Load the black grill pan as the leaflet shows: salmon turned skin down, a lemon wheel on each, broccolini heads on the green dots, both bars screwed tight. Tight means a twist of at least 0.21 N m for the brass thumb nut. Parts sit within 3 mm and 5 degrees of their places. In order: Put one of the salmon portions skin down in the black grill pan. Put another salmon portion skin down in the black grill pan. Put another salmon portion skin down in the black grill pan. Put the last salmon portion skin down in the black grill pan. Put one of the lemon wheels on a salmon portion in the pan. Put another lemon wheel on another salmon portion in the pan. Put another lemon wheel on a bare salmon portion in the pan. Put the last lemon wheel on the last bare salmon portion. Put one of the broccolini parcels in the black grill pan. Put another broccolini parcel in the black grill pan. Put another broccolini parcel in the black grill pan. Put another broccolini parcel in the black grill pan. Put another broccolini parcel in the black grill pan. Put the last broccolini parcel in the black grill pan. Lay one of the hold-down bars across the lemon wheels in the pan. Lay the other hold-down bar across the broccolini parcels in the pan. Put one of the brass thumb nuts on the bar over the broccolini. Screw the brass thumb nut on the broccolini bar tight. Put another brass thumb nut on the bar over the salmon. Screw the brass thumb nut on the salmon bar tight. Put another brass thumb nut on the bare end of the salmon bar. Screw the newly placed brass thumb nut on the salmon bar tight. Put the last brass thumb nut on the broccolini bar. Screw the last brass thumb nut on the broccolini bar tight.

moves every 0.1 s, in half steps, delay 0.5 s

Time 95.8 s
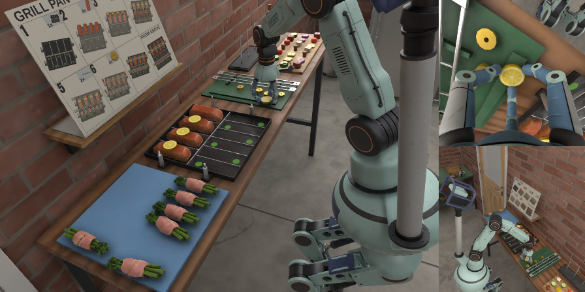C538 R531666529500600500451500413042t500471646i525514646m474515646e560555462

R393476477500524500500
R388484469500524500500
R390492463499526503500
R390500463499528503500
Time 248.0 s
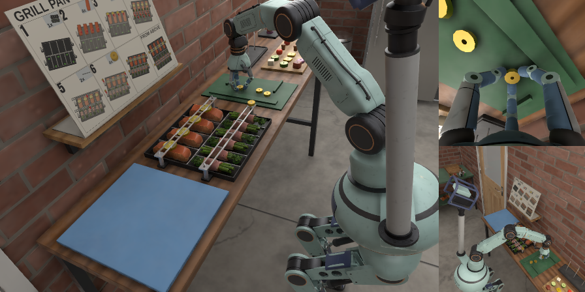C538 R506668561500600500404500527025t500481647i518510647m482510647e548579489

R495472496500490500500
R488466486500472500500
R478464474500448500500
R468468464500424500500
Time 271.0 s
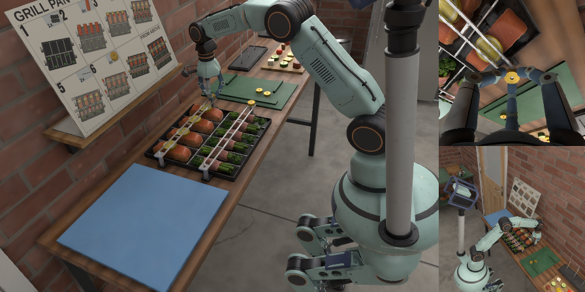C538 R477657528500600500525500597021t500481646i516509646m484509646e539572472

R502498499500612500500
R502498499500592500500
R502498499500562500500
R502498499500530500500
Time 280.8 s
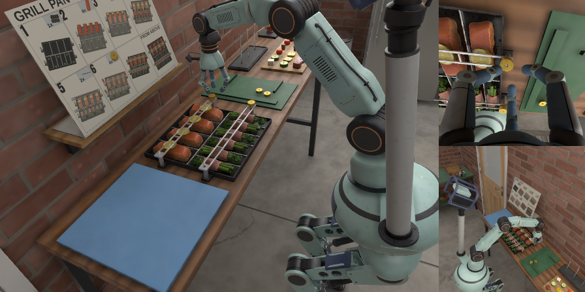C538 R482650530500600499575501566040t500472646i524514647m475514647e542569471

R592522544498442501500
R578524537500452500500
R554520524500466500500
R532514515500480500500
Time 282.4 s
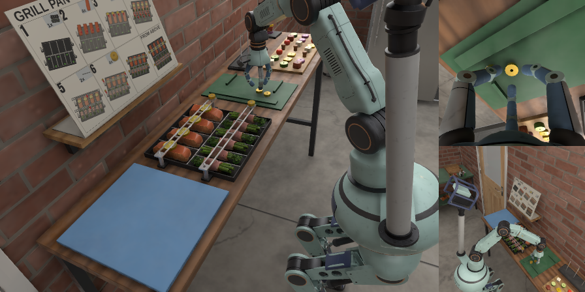C538 R525664550500600495493505600040t500472646i524514647m475514647e557566480

Rm501500500
Rt500505500i495497500m505498500
hold
Rt500505500i495497500m504497500
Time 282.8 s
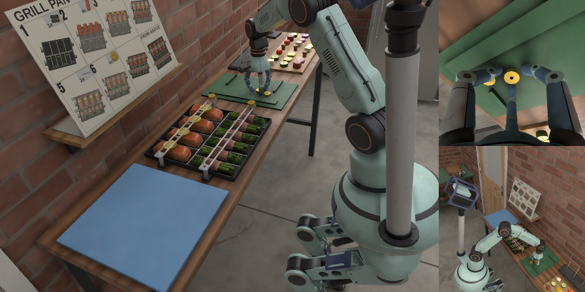C538 R525668550500600496493504600040t500472646i524514647m475514647e556567481

Rt500505500i495497500m504497500
Rt500505500i495497500m504497500
Rt500505500i495497500m505498500
Rt500499500i499500500m505497500
Rt500505498i492495496m507496497
Rt500511494i485491491m513492492
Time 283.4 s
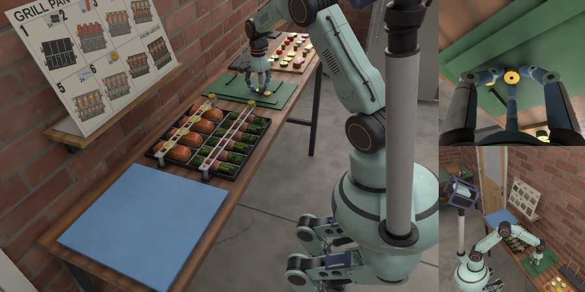C538 R525668550500600496493504600029t500478646i519511647m480512647e556567481

Rt500514493i482490489m516491490
Rt500511495i486492493m512493493
R500490500
R499478498500498500500
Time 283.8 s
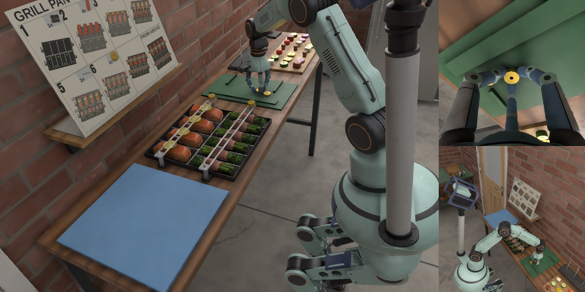C538 R525668550500600496493504600024t500480647i517510647m483510647e556566481

R491470489501488502500
R481466479499474503500
R467468462499454503500
R457476447501436504500
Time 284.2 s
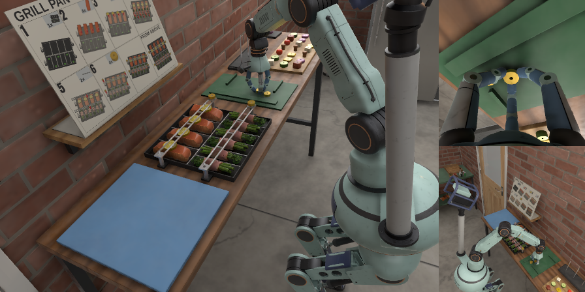C538 R525667550500600496493504600021t500481646i516509646m484509646e556566481

R445484433502420506500t500511495i486491492m513492493
R436488423503408508500t500513495i484490491m514490492
R431488419504402507500t500514494i483489490m516489491
R430488417504398507500t500515493i482488489m517489490
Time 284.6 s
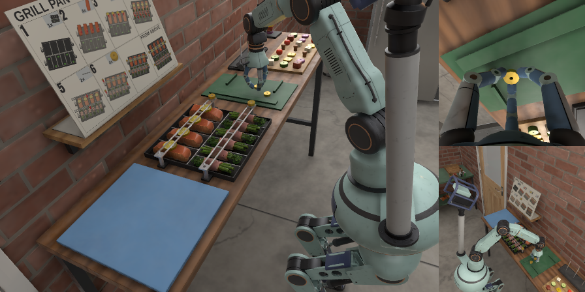C538 R522661547499600496478504598021t500481646i516509647m484509646e557564478

R433490418503400505500
R431490419503400505500
R431490419504402507500
R429492420504400507500
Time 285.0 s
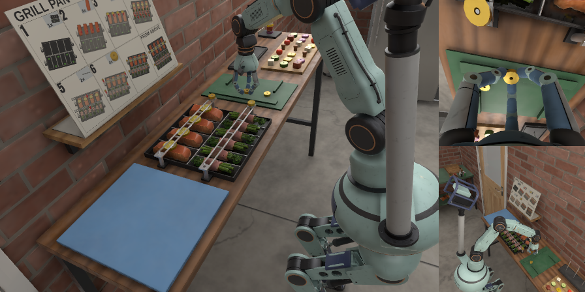C538 R510658532497600497425500566021t500481646i516509646m484509646e555560469

R429492420504400507500
R429494420506400506500
R428494418506398506500
R429494420506400506500
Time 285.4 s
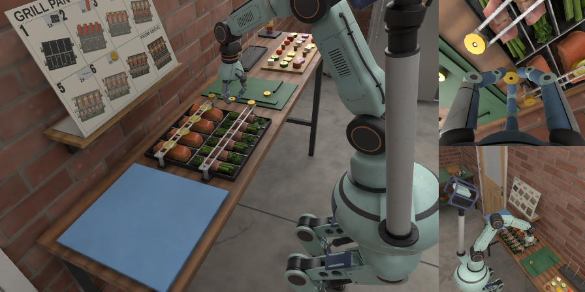C538 R494655514496600498400496496021t500481646i515509646m484509646e554557460

R431492419508402504500
R431490416508400504500
R434490416508400504500
R435492418508400504500
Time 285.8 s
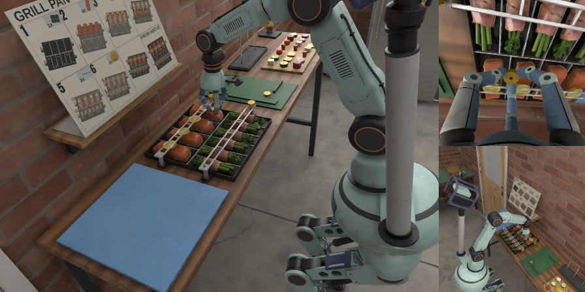C538 R477654494493600498439495421021t500481646i515509646m484509646e549557453

R434494419509398506500i483487490
R433494418509400506500
R435494421509404503500
R439496428511412502500
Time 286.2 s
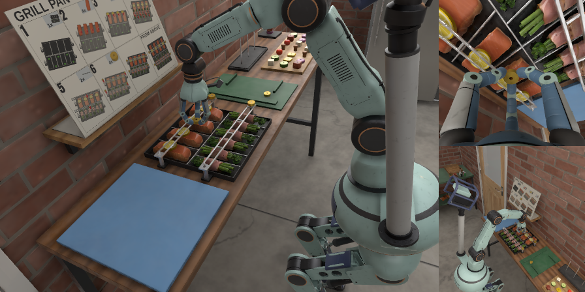C538 R462652476492600499509500400021t500481646i515509646m484509646e544559449

R445502443512428499500
R456506460511448498500
R468508473508466497500
R480506485506480498500
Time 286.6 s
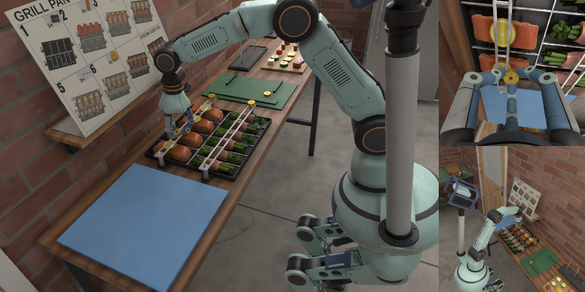C538 R449651460490600499567506426021t500481646i516509646m484509646e538562445

R491504494m516488490
R497502499
hold
hold
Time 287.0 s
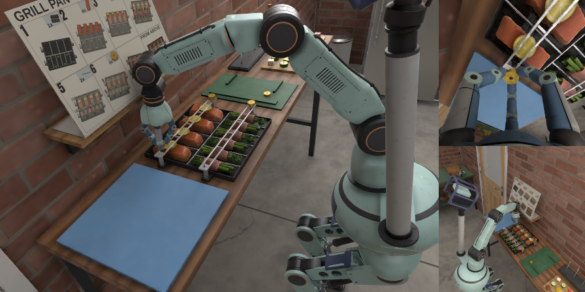C538 R438651449491600503594509468021t500481646i516508646m484509646e529568441

R501504502t500511495i489491494m511492494
R501510502
R501514502
R501514502
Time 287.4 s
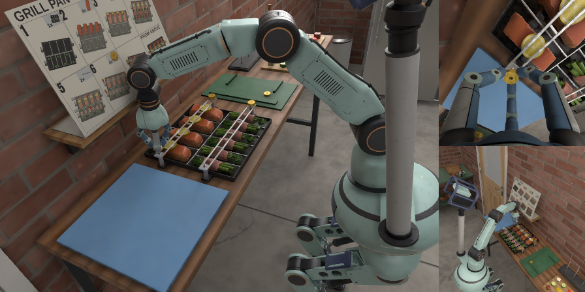C538 R436652448492600504596509473021t500481646i516508646m484509646e526571440

R500508500
R500502500
R500500500
hold
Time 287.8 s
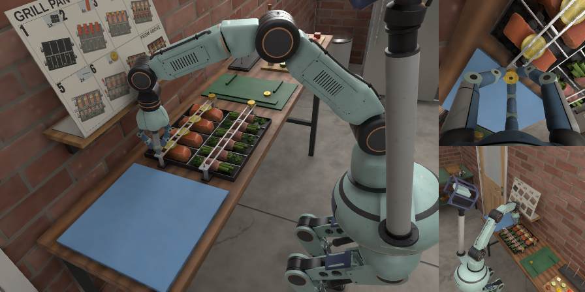C538 R436654448492600504596509473021t500481646i516508647m484509646e526571440

R500500500t500512495i487491493m511491494
R500504500
R500508500
R500508500
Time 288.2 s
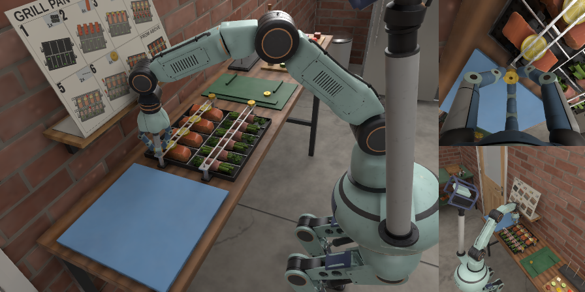C538 R437655448492600504596509473021t500481646i516508647m484509646e526571440

R500506500500504500500
R500502500498526501500m511491493
R500500500497554502500t500513494
R500500500493584504500
R500500500492606506500
R500500500489616505500i487491492m512490493
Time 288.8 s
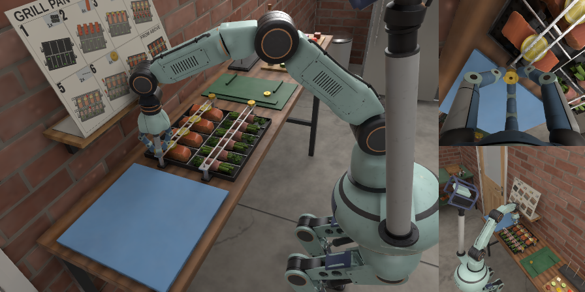C538 R437656448492600504596509473022t500480647i516508647m484508646e526572440

R499500498489618505500t500515492i485490491m514489491
R499500498489618505500t500517492i483489490m516488490
R500500500492616506500t500517491i482488489m517487489
R500500500492618506500
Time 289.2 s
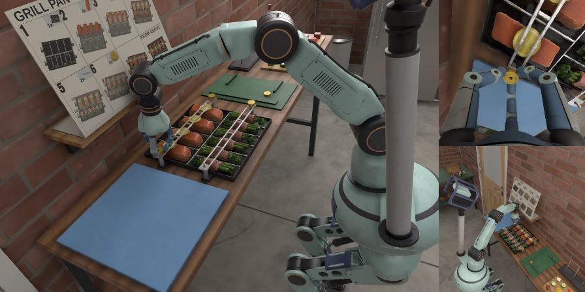C538 R437657448491600505572509431022t500480647i516508646m483509646e526571440

R500500500490616507500t500517492i483488490m518487489
R500498500489616505500
R500498500489616505500
R498500501490618507500
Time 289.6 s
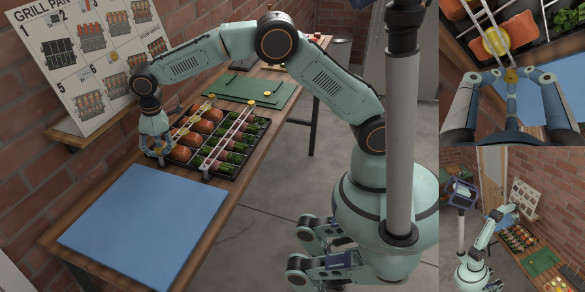C538 R436657448492600504492504400021t500481646i515508646m483509646e526572440

R498500501490618507500
R500500500490616507500
R500500500490618507500
R500500500490618507500t500515493i482487489m518486488
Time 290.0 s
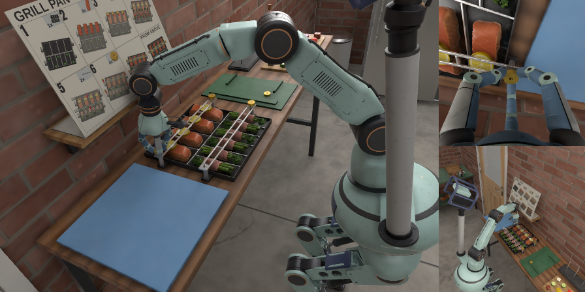C538 R436657448492600505425497434021t500482646i515509646m483509647e526572440

R498500501490618507500
R499500503489616505500
R501500502490616507500
R501500502490618507500
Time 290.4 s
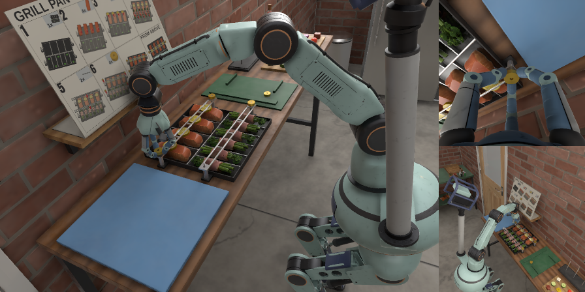C538 R436657448491600505404491527021t500482646i516509647m483510647e526572440

R500498500490616507500i480487488
R500498500492616506500
R502500499492618506500
R503500501490618507500
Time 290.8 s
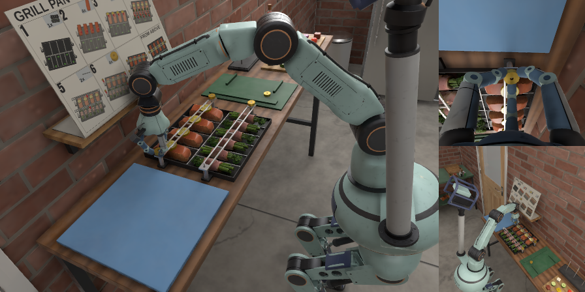C538 R436657448492600504461493592021t500482646i516509647m484509646e525572440

R503498501490612507500
R500498500491596504500i480488487m515486490
R500500500494572502500
R500498500497540502500
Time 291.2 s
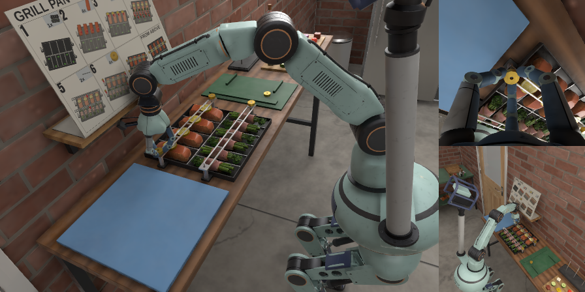C538 R436657448491600505536499593021t500482646i516508647m484509646e526572440

Rt500514493i484491490m513488492
Rt500513494i486492492m511489494
Rt500515493i484491491m513488493
Rt500517492i482489489m515487491
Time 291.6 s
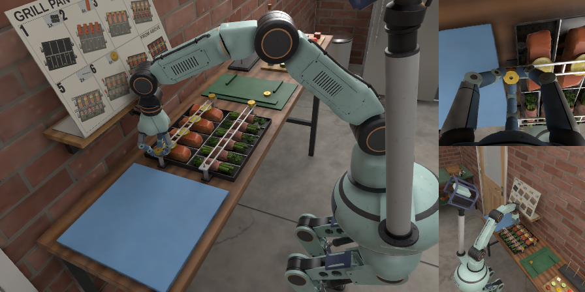C538 R436657448492600504595507531021t500481646i516508647m484509645e526572440

Rt500517491i481488488m516487489
Rt500511495i488493494m510492494
Rt500502499i498499499m502499499
Rt500498500i502501500m498501500
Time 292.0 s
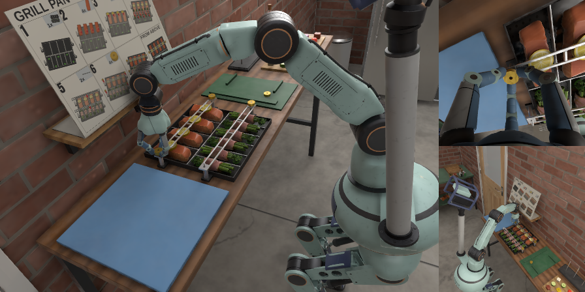C538 R436657448491600504598508520021t500481646i516508647m484508646e526572440

Rt500496500i503502500m497502500
Rt500494500i506503500m495503501
Ri505503500m495503501
R500502500t500498500
Rm499501500
R500500500502490499500
R500498500503466498500
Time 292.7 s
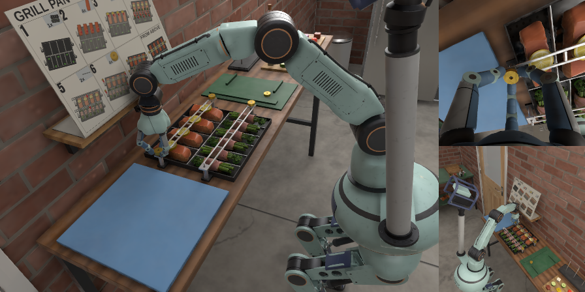C538 R436656448491600504598508520028t500477647i519510647m481510646e526572440

R500498500505436497500
R500498500508408494500
R500498500509390496500
R500500500509382496500
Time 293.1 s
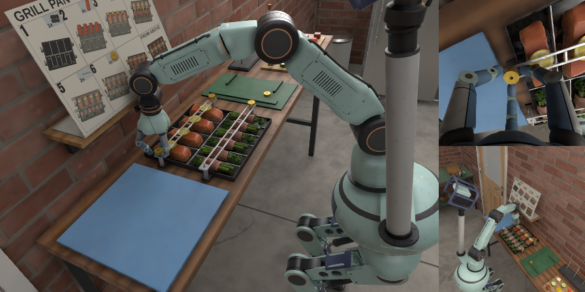C538 R436657448491600504597508521036t500474647i523513647m477513647e526572440

R500500500511382495500
R500500500510382493500
R500500500510384493500
R500500500509382496500
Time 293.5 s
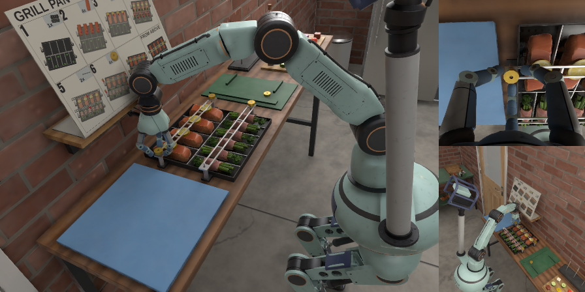C538 R436656448492600505573503569036t500474647i523513647m478513647e526572440

R500500500509380496500
R500500500510382493500
R500500500510384493500
R500500500511384495500
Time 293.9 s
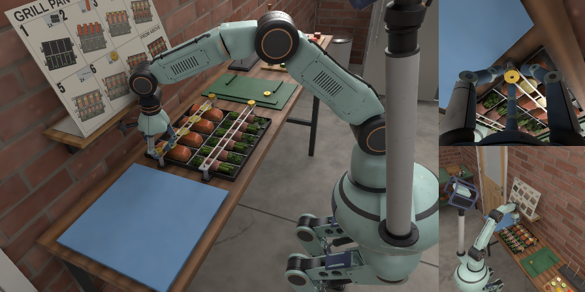C538 R436656448492600505504496600036t500474647i523513647m478513647e526572440

R500500500511382495500
R500500500510384493500
R500500500510382493500
R500500500508382494500
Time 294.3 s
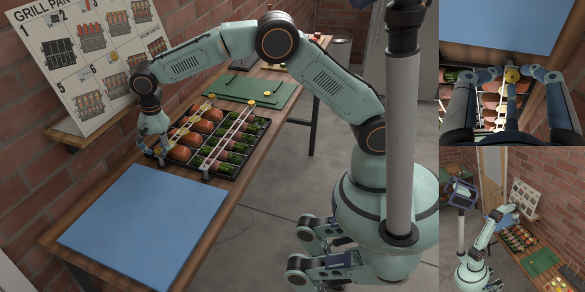C538 R436656448492600505418490557036t500474647i523513647m478513647e526572440

R499500498509382496500
R499500498511384495500
R500500500511384495500
R500500500510382493500
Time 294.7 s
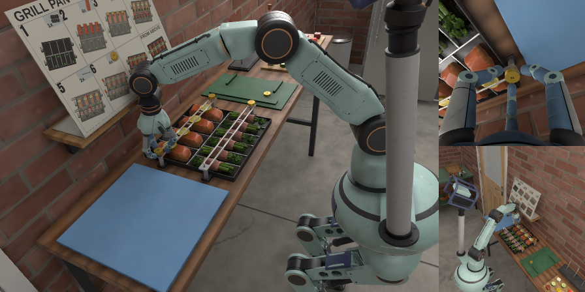C538 R436656448491600505402492483036t500474647i523513647m478513647e526572440

R500500500510382493500
R500500500511380495500
R500502500509384496500
R500502500509382496500
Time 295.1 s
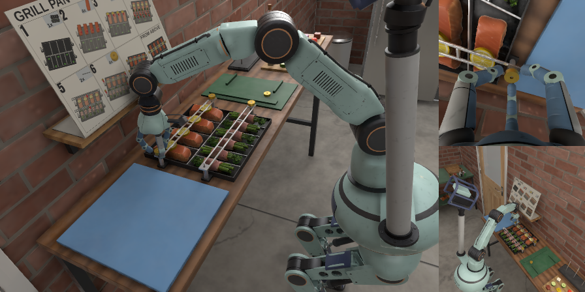C538 R436656448491600505460501408036t500474647i523513647m478513647e526572440

R500502500509390496500
R500502500508410494500
R500502500505440497500
R500500500502468499500
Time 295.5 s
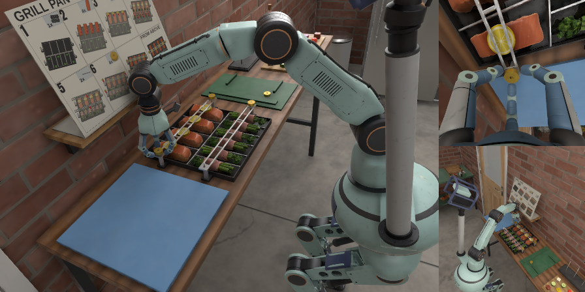C538 R436656448492600505536507407036t500474647i523513647m478513647e526572440

hold
R500500500
hold
Rt500505500i495497500m504498500
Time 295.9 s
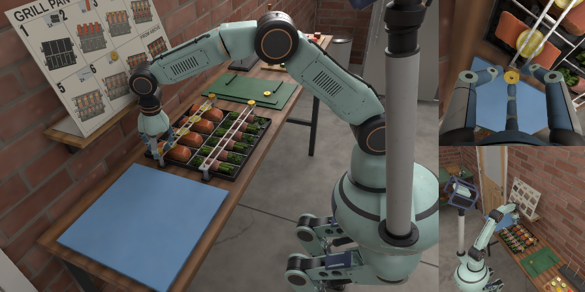C538 R436657448492600505591509461036t500474647i523513647m478513647e526572440

hold
Rt500505500i495497500m504498500
Rt500505500i494497500m505497500
Rt500501500i495497500
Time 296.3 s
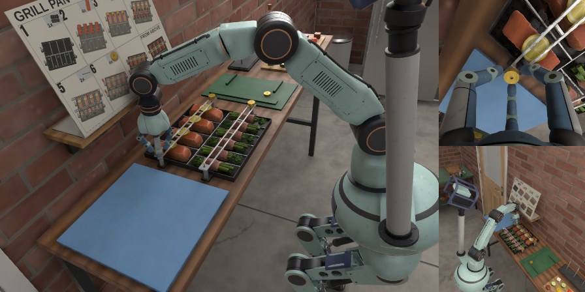C538 R436657448492600504596509474036t500474647i523513647m478513647e526572440

Ri499500500m505497500
Rt500505498i493497497m505497498
Rt500511495i487493493m511494494
Rt500513495i485492492m512493493
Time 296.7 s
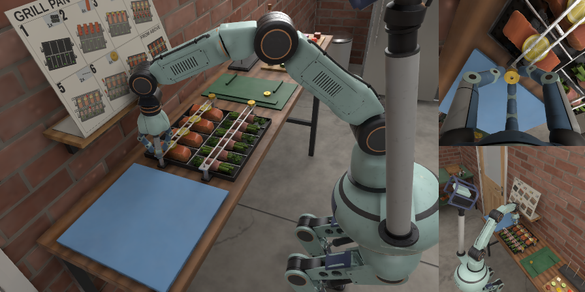C538 R436657448492600504596509474026t500479647i518510647m482511647e526572440

Rt500511496i487493493m511494494
R500500500500510500500
R500500500498536501500
R500500500495564503500
R500500500492592506500
R500500500491610504500t500511495i486492493m512493493
R502500499491618504500t500512495i485491492m513492493
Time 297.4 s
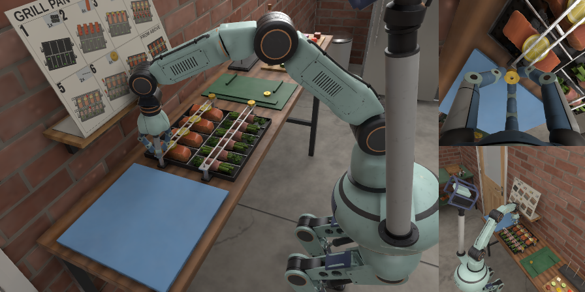C538 R436657448492600504596509473022t500481647i516509647m484509647e525572440

R502500499490616507500t500513494i483491491m515490491
R500500500490618507500t500514494m516490491
R500500500489616505500
R500500500489616505500m516489490
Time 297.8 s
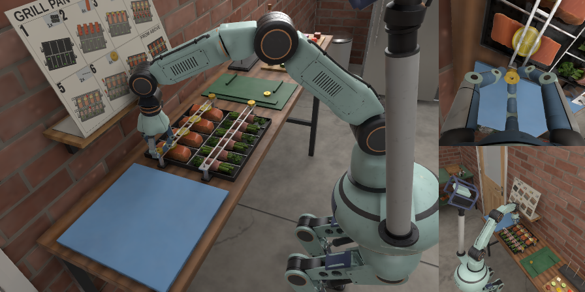C538 R436657448491600504575510435022t500481647i517509647m484510647e526572440

R500498500489618505500
R499498498489618505500
R499498498490618507500
R500498500490616507500i482493491m515487490
